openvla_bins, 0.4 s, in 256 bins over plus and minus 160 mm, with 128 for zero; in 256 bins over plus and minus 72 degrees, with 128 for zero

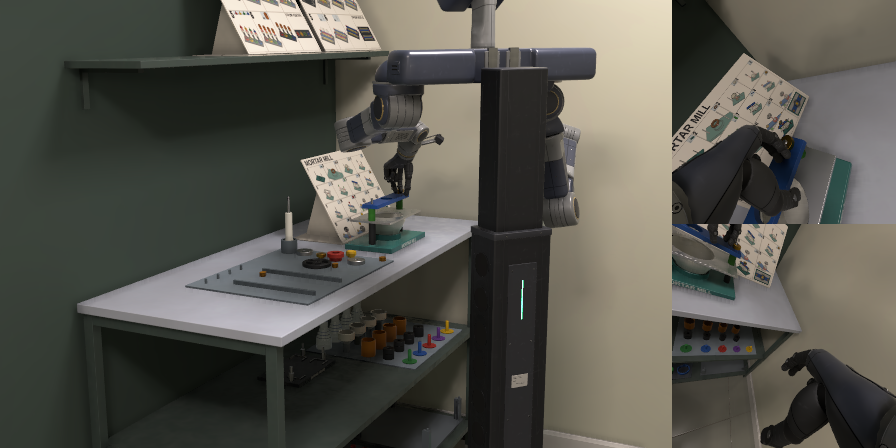R 619 -74 2790, 1 98 20, -37 -18 91, 84, tips 15 -3 124, 23 96 125, 7 96 125, -10 40 66, -22 39 60. L 212 -108 2913, 1 98 21, 39 18 -90, 42, tips 15 -16 124, 24 -72 125, 6 -74 124, -10 -41 66, -22 -39 60. Base. Camera 644, -1 -98 -20

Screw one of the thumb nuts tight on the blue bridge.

128 128 128 128 128 128 223 128 128 128 128 128 128 128 128 128 128 128 128 128 128 128 119 126 140 128 128 128 125 128 128 128 128 125 128 128 127 129 128 128 128 128 128 128 128 128 128
